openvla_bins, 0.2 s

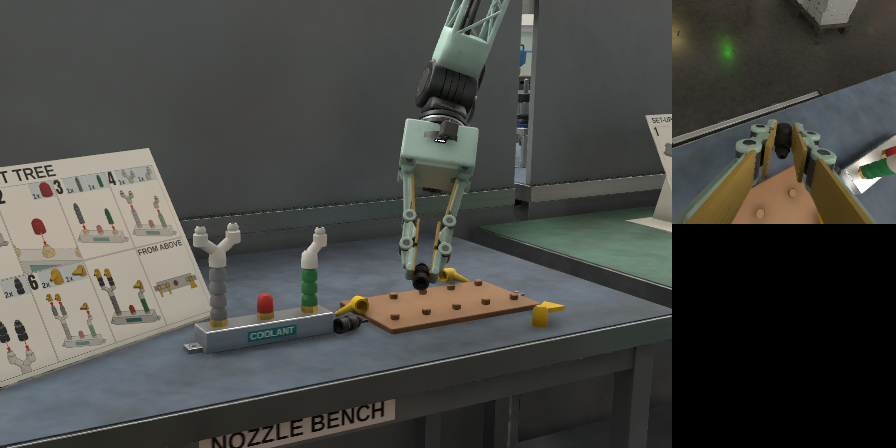R 132 59 1400, -16 84 -51, -99 -15 7, 23. Base. Camera 1263, 1 -98 -21

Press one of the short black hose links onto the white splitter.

100 109 118 165 110 132 0 128 128 128
